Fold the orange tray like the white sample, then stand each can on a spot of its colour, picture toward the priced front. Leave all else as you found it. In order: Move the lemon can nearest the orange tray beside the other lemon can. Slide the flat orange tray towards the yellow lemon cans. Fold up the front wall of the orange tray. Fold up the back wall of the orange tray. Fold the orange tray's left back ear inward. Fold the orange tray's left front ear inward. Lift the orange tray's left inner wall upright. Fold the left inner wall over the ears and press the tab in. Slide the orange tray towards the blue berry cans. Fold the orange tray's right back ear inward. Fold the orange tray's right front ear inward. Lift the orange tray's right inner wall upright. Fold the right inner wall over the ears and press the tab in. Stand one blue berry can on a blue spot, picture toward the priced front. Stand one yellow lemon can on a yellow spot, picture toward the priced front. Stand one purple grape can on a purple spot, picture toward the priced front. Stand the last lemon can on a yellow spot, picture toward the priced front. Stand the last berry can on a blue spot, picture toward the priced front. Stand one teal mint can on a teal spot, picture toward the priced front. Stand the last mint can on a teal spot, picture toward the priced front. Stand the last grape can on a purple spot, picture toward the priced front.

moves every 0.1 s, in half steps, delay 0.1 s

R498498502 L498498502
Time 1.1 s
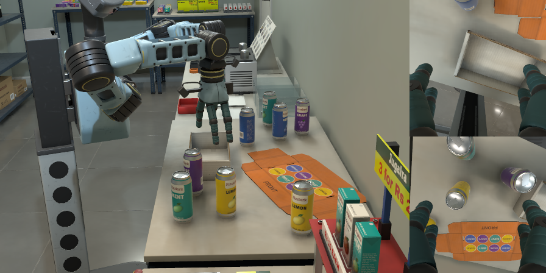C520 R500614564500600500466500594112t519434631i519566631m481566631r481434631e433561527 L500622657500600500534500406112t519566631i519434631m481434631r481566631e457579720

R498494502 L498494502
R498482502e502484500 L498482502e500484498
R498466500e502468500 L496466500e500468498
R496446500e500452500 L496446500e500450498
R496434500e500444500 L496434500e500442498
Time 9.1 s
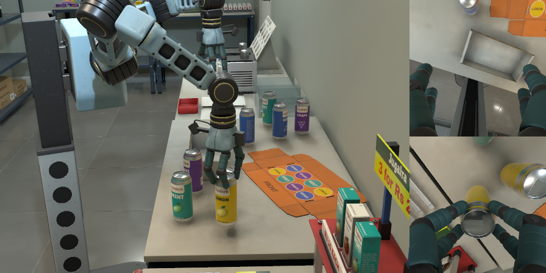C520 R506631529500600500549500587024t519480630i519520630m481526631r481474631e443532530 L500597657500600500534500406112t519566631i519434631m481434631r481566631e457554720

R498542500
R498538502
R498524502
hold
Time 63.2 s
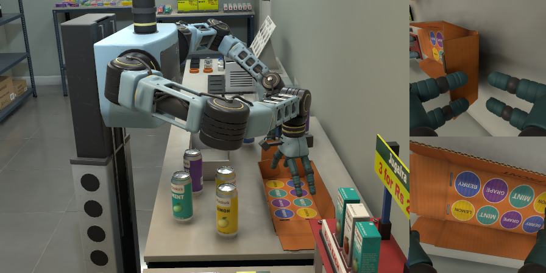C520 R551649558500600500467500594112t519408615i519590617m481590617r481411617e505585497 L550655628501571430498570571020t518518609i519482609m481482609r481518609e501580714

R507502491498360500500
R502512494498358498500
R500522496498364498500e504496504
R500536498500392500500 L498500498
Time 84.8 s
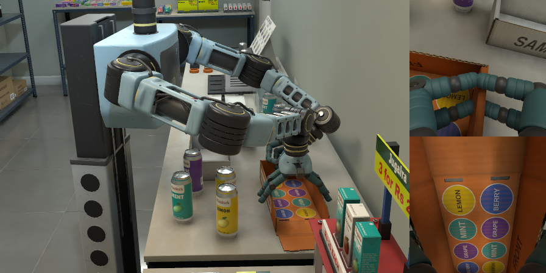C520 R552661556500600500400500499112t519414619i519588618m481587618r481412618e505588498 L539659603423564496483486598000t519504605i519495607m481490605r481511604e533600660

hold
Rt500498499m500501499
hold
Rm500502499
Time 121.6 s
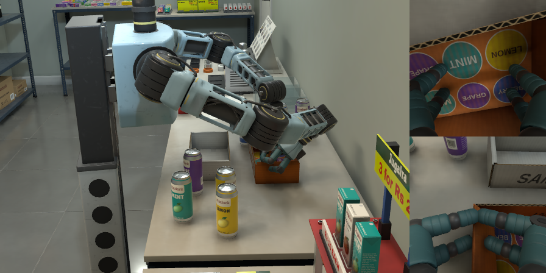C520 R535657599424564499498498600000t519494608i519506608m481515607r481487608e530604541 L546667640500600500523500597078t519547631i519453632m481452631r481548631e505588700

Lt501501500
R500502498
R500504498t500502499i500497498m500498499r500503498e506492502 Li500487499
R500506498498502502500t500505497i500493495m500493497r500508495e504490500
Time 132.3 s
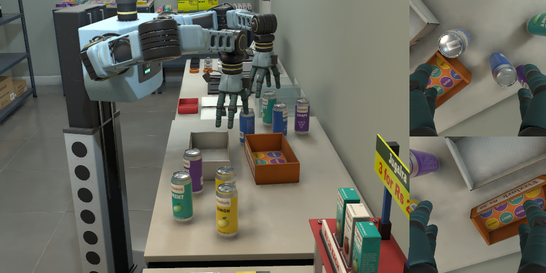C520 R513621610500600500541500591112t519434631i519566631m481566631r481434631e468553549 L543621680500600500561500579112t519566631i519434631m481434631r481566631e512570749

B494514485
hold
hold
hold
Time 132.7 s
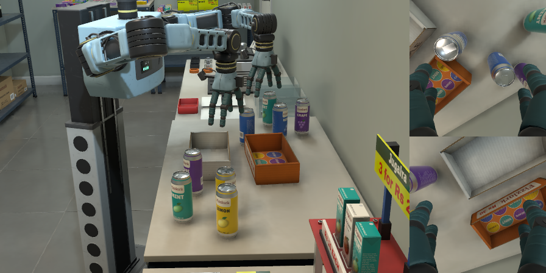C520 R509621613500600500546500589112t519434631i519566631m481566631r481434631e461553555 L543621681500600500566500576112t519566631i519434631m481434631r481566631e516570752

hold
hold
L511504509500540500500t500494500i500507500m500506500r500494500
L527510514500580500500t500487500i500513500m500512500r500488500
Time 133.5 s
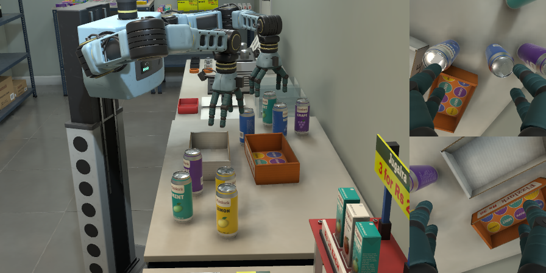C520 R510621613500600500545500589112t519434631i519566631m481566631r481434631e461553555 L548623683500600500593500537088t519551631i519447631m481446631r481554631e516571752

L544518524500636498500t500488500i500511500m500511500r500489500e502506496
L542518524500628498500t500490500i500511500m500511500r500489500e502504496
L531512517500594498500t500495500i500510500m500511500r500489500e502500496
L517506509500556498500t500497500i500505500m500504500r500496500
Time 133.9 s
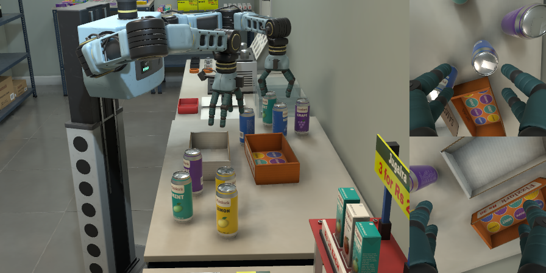C520 R509621613500600500546500589112t519434631i519566631m481566631r481434631e461552555 L556626686500600500594500467060t519536631i519460631m481459632r481541631e516572752

Li500504500m500505500r500495500
Lt500496499i500504499m500504499r500496499
Lt500492499i500511498m500511498r500488498
Lt500498500i500504499m500504499r500496499
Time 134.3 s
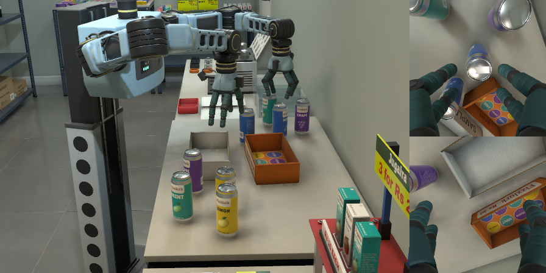C520 R509621613500600500546500589112t519434631i519566631m481566631r481434631e461552555 L558627687500600500583500445050t519532631i519467631m481466631r481534631e516572752

L498504500t500503500i500498500m500499500r500501500
L500536500500494500500t500504501r500504501
L502568500500490500500
L500578500500490500500
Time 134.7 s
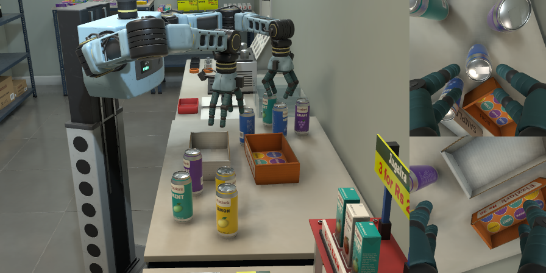C520 R509621613500600500545500589112t519434631i519566631m481566631r481434631e461552555 L558628687500600500584499445046t519532631i519469630m481469631r481531631e516573752

L500566500
L498540500
hold
hold
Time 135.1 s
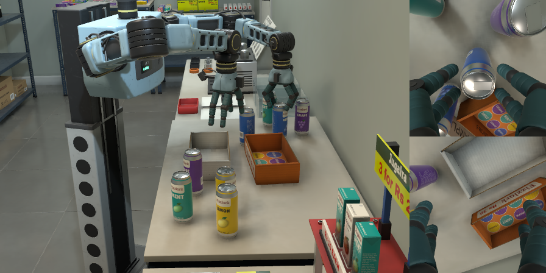C520 R510621613500600500545500589112t519434631i519566631m481566631r481434631e461552555 L559639687500600500586500449048t519532631i519468631m481468631r481532631e516576751

hold
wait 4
L498498498
hold
hold
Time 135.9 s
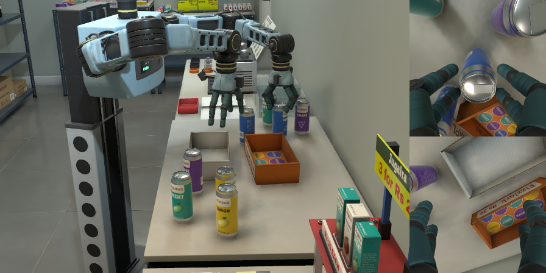C520 R509621613500600500545500589112t519434631i519566631m481566631r481434631e461552555 L559639687500600500586500449048t519532631i519468631m481468631r481532631e516577751

hold
hold
R495504441500470500500t500512500i500488500m500488500r500512500 Lt500489500i500511501m500511501r500489500
R494510385500440498500 Lt500496499i500506500m500506500r500494499
R490514335500414498500t500510499i500489499m500489499r500511499 Lt500496500i500503500m500503500r500496500
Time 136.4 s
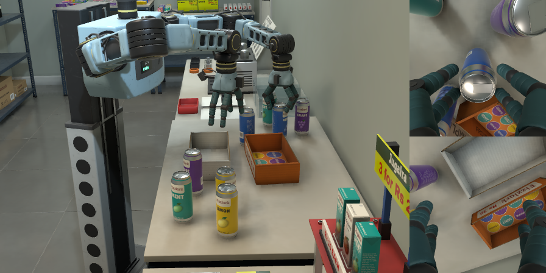C520 R510621612500600500543500590110t519437632i519564632m481564632r481436632e461553554 L559639687500600499586500449044t519530631i519469631m481470631r481530631e516577751

R488518312500404500500t500510499i500490499m500490499r500510499 Lt500495500i500505500m500499500r500501500
R486518306498400500500t500511500i500489500m500489500r500511500 Lt500495500
R486518306498398500500t500512500i500488500m500488500r500512500 Lt500499500i500502500m500503500r500497500
R486518306498398500500t500512500i500488500m500488500r500512500 Lt500494498i500510497m500514497r500487497
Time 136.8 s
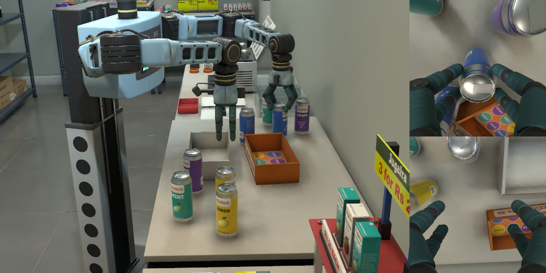C520 R508623585500600501498499600080t519452631i519549631m481549631r481451631e445559543 L559639687500600500586500449034t519524631i519474631m481471632r481529631e516577751

R487516316498402500500t500511500i500488500m500488500r500512500 Lt500487496i500520493m500523493r500478494
R489512363496428500500t500502500i500497500m500497500r500503500 Lt500486495i500520493m500523492r500478493
R491506419496456500500t500507499i500488499m500488499r500512499 L498494500t499491497i500514495m500518494r500482495
R495502465t500502500i500497500m500497500r500503500 L498472502500504500500
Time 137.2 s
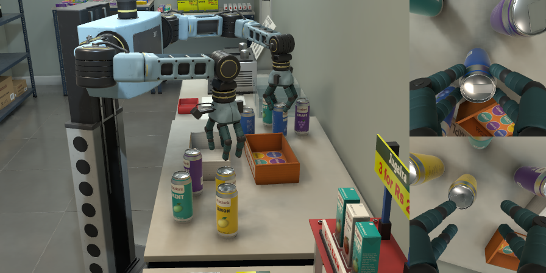C520 R507626558500600501449499586056t519465631i519537631m481537631r481463631e432565538 L559639687500600500586500449028t519522630i519478630m481474631r481527631e516577751

Rt500509499i500488498m500488498r500512498 L498446502500514500500
Rt500500501i500501500m500501500r500499500 L498424502500546500500t500490497i500516495m500521493r500479493
Rt500499500m500501500r500499500 L496414496500582500500t500488496i500518494m500523492r500477492
Ri500504501r500496501 L493416483500612500500t499487496i500520493m500526491r500475491
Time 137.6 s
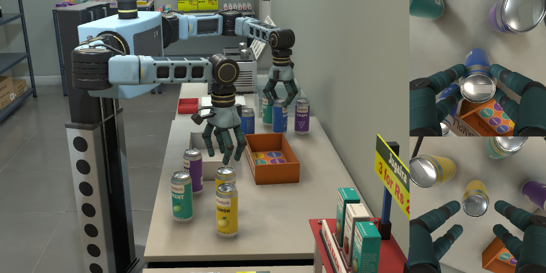C520 R506627553500600500442500581042t519471631i519529630m481529630r481471630e431565537 L559634687500600500582500443028t519522630i519478630m481474631r481527631e516575752

L491424469500626500500t499487496e514470473
Re504492502 L486440451500630500500r500475491
L483458436500632500500
L478474424500632500500
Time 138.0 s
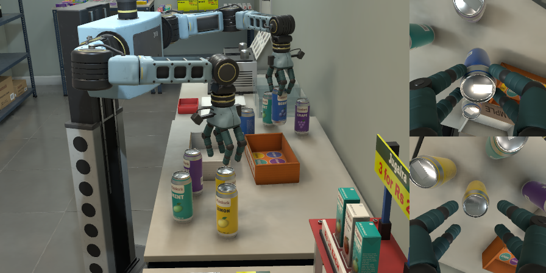C520 R506627553500600500442500581049t519468631i519533631m481532631r481468631e431565538 L558622683500600500534500406027t519521630i519478630m481474631r481527631e518571749

L477486420500632500500
L477492418500632498500
L477494418498632500500
L477496418498632500500
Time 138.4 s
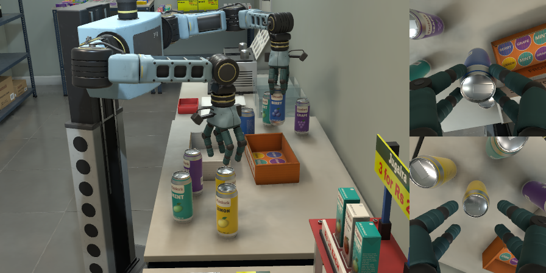C520 R506627553500600500442500581049t519468631i519533631m481532631r481467631e431564538 L555619671500600500465500406027t519521630i519478630m481474631r481527631e522569740

L477496418498632500500
L479496418500632500500
L478496422500626500500
L485496445500592500500
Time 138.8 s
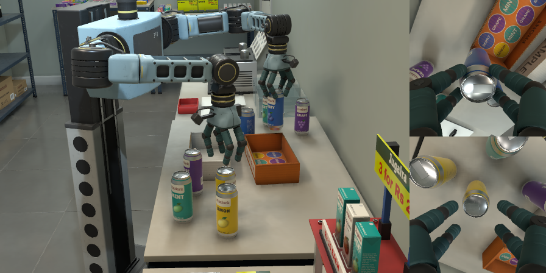C520 R506627553500600500442500581049t519468631i519533631m481532631r481467631e431564538 L551619658500600500413500452027t519521630i519478630m481474631r481527631e525570730

L489496469498554500500
hold
hold
L498498502
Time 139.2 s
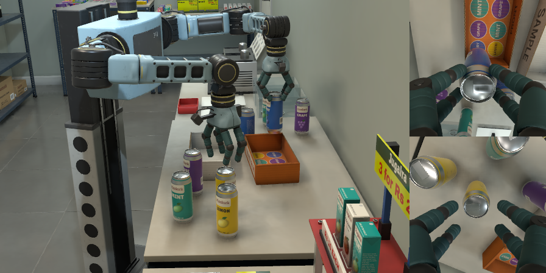C520 R506627553500600500442500581049t519468631i519533631m481532631r481467631e431564538 L549618651500600500401500490027t519521630i519478630m481474631r481527631e526570724

hold
hold
hold
R500496502 L498498504
R500496504
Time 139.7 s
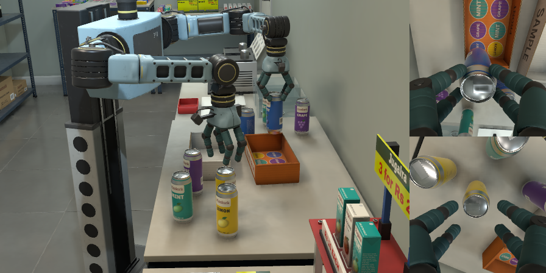C520 R506627553500600500442500581049t519468631i519533631m481532631r481467631e431564538 L549619651500600500400500490027t519521630i519478630m481474631r481527631e526570724

hold
L500498504
hold
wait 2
R500534500500486500500 L498536502500502500500
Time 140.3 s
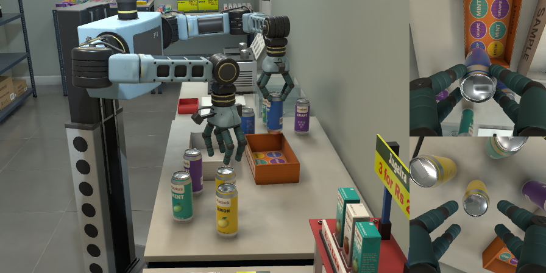C520 R506626553500600500442500581049t519468631i519533631m481532631r481467631e431564538 L550619651500600500400500490027t519521630i519478630m481474631r481527631e525570724

R502568498500476500500 L498574502
R502580498500476500500 L498598502500504500500e500538500
R502568500 L500596502e500532498
R500540502 L498578502e500524496
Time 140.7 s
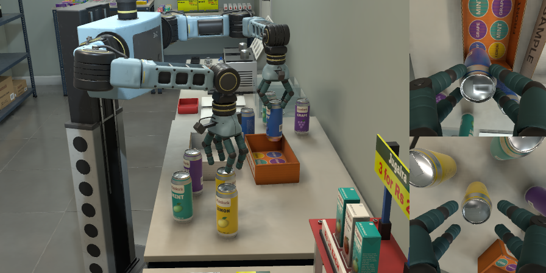C520 R507634553500600500435500576049t519468631i519533631m481532631r481467631e433566538 L550627651500600500400500491027t519521630i519478630m481474631r481527631e526574724

R498520502 L496556504e500522494
L496532504
hold
hold
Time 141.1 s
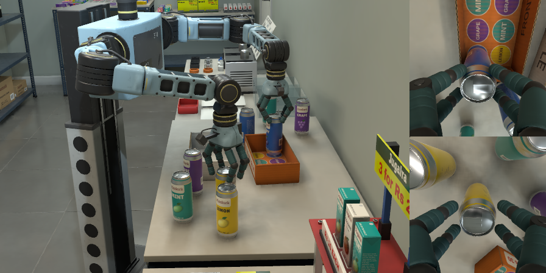C520 R507639553500600500433500574049t519468631i519533631m481532631r481467631e433568538 L550638651500600500400500492027t519521630i519478630m481474631r481527631e526577724

R498498502
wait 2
Rt500511500i500488500m500489500r500512500 Lt500494498i500510497m500514496r500487496
Rt500504500i500494499m500494500r500506499 L500492502t500499500i500500501m500501500r500500501
Rt500503500i500496500m500497500r500504500 L502458504t500502500i500498500m500498500r500502500
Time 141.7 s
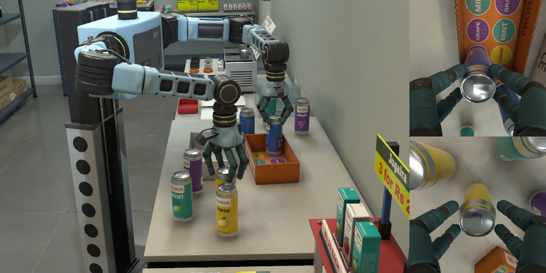C520 R507639553500600500433500574044t519470631i519531631m481530631r481469631e433567538 L550639651500600500400500492027t519521630i519478630m481474631r481527631e525577724

Rt500503499i500496499m500497499r500504499 L507422515500494500500t500504500i500496500m500496500r500504500
Rt500510498i500487497m500488497r500513497 L530416555500466500500t500505500i500496500m500495500r500504500
Rt500513497i500481495m500482495r500519495 L556434597500432500500t500505501i500495500m500498500r500502500
Rr500517495 L579464635500402500500t499504501i500495500m500499500
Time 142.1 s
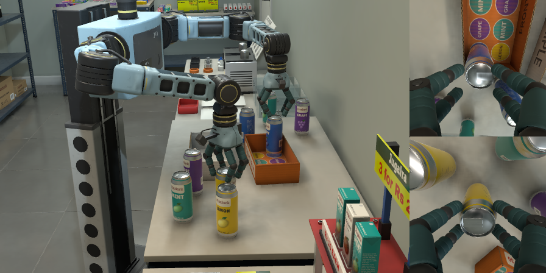C520 R507639553500600500433500574037t519474631i519527631m481526631r481475631e433567538 L551630653500600500401500488034t519525630i519475631m481470631r481530631e525574726

L591484656500382500500t499503501
L595496662500372500500
R498494502500496500500m500485496 L597502665502368500500
R500468506500478500500 L597504665502366500500t500501500
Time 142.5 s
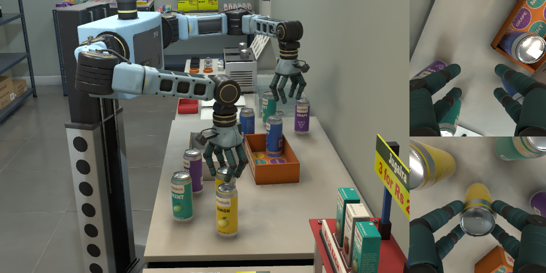C520 R507639553500600500433500574035t519475631i519526631m481524630r481476631e433567538 L564626674500600499422499437043t519529631i519470631m481469631r481531631e522573739

R501442514500452500500 L591504658502372500500
R510428543500418500500t500513496i500480493m500483494r500518494 L566502620502406498500
R518430576500390500500t500514495i500478492m500480493r500520493 L536500571502444498500
R525440604500370500500t499516495i500475491m500478492r500522492e558472521
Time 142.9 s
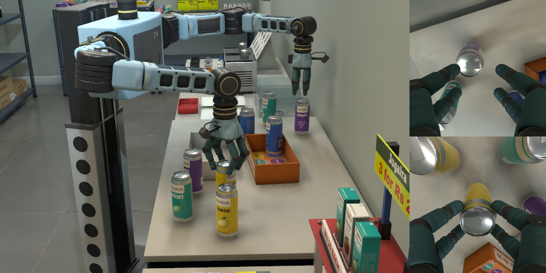C520 R507633555500600500420500560034t519475631i519526631m481524631r481476631e433566538 L579627698499600499479499402044t518530631i519470631m481469631r481531631e519573746

R530450619500360500500e568472526
R532456625500356500500e576472532
R532458627500356500500e577476537
R532460627500356500500e579476543
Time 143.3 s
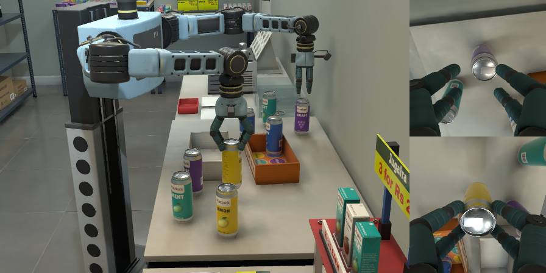C520 R512625571500600500400500493034t519476630i519525631m481524631r481477630e442562541 L581627701500600500489500401044t518530631i519470631m481469631r481531631e519573747

R530460627502356500500 L498498502
R530460627502356500500
R532460627502356500500
R532460627502356500500
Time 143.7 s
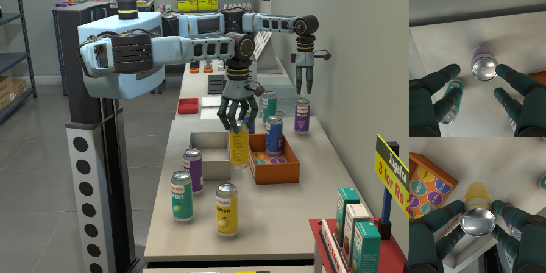C520 R518619591500600499434499425034t519476630i519525631m481524631r481477630e454558548 L581627702500600500489500401044t518530631i519470631m481469631r481531631e519573747

R532460625502356500500
R530460627502356500500e574488578
R530460625502356498500
R530460627502356498500
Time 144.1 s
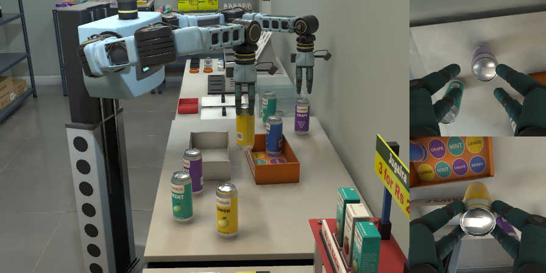C520 R523613610499600499504499400034t519476630i519525631m481524631r481477630e467557558 L581627702500600500489500401044t518530631i519470631m481469631r481531631e519573747

R532460625502356498500
R530462625500356500500
R532460625500356498500
R530460625500356500500
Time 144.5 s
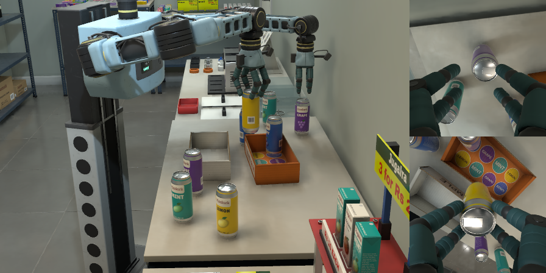C520 R529607630500600499573500431034t519476630i519525631m481524631r481477630e477556573 L581627702500600500489500401044t518530631i519470631m481469631r481531631e519573747

R528462619502364500500
R519472588502398500500
R508484551502440498500
hold
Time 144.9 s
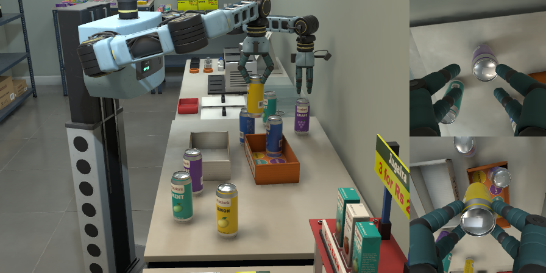C520 R534602648499600499600501496034t519476630i519525631m481524631r481477630e484556591 L581627702500600500489500401044t518530631i519470631m481469631r481531631e519573747

R498496502
hold
hold
hold
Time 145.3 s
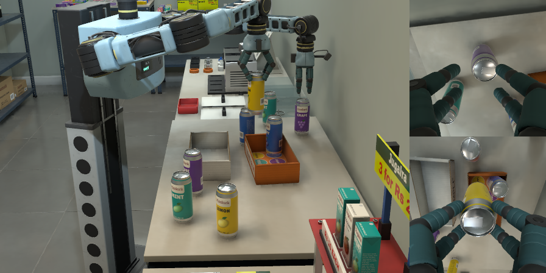C520 R534601650500600500600500508034t519476630i519525631m481524631r481477630e484556593 L581627702500600500489500401044t518530631i519470631m481469631r481531631e519573747

hold
R496498496 L496498498
hold
hold
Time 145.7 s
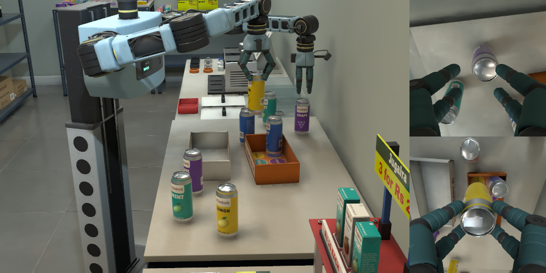C520 R534601651500600500600500508034t519476630i519525631m481524631r481477630e484556593 L581627702500600500489500401044t518530631i519470631m481469631r481531631e519573747

hold
R496496498
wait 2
R496534498500498500500 L493526487500504500500t500502500i500497501m500498500r500501500
R496572498 L494552479500508500500
R496604498500496500500i501475491m501478492r501521493 L494564479i500498500
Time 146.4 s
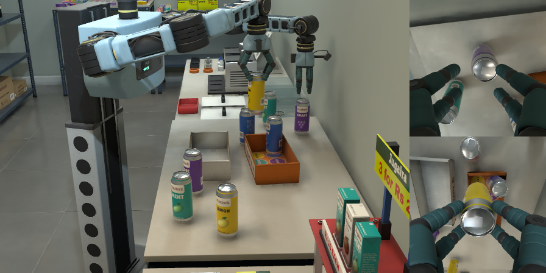C520 R534602650500600500600500508034t519476630i519525631m481524631r481477630e484556593 L581627701500600500489500401045t518531631i519470631m481469631r481531631e519573747

R496616498 L495558486i500499500r500501500
R496620498500496500500 L497544494
R494618498 L494534498
R494606498500496500500 L496520500
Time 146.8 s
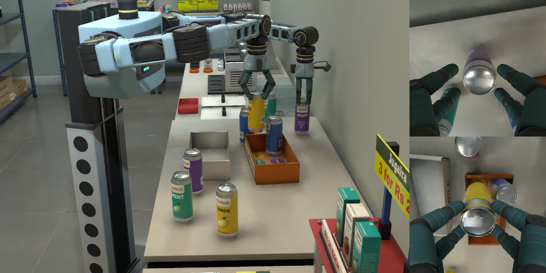C520 R535619650500600500600500509034t519476630i519525631m481524631r481477631e485564591 L581637699500600500485500401048t518532631i519468631m481468631r481532631e519577745

R496590498e502536502
R496568498 Le502494496
R496550500i501475491m501478492r501521493
R496528500i501475491m501478492r501521493
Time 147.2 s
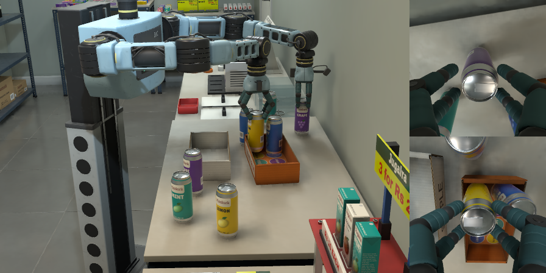C520 R534635650500600499599501511034t519476630i519525631m481524631r481477631e486571591 L580639699500600500485500401048t518532631i519468631m481468631r481532631e519578745

Ri501475491m501478492r501521493
Ri501475491m501478492r501521493
Ri501475491m501478492r501521493
Rt499515496i501475491m501478492r501521493
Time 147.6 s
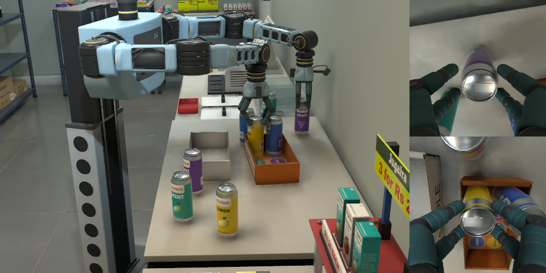C520 R534638650500600500599500511034t519476630i519525631m481524630r481477631e486572591 L580639699500600500485500401048t518532631i519468631m481468631r481532631e519577745

Ri501475491m501478492r501521493
R498500498t499511497i501481494m501483494r501516495 Lt500494500i500506500m500506500r500494500
Rt500504499i500493499m500494499r500505499 Lt500498500i500503500m500503500r500497500
R498492498t500499500i500501500m500501500r500499500 Lt500493499i500511498m500511498r500489498
R496462498t500497500i500503500m500503500r500497500 Lt500488497i500519495m500519495r500481495
R495428488500504498500t500496500i500504500m500504500r500496500 Lt500484495i500523492m500523492r500476492
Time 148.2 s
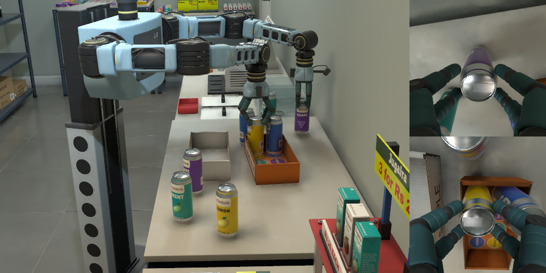C520 R534638650500600500599500511036t519474631i519526631m481525631r481476631e486572591 L580639699500600500485500401040t518528631i519472631m481472631r481528631e520577745

R486418449500524498500t500497500r500497500 Lt500487496i500520493m500521493
R476430402500546500500i500502500m500503500r500496500 Lt500490497i500515495m500516495r500481494
R466458359500572500500m500503500 Lt500494499i500512497m500512497r500485496
R461478336500588500500
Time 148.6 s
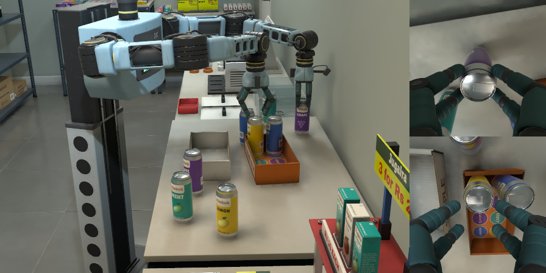C520 R533628645501600500600499502043t519471631i519530631m481528631r481472631e484567585 L580639699500600500485500401033t519525630i519476630m481476630r481526631e520577745

R458492326500596502500t500499500
R457498324500600502500r500499500e414488374 L496494500
R457500324500602502500 L498470500
R455502324500602502500 L498440500500504500500
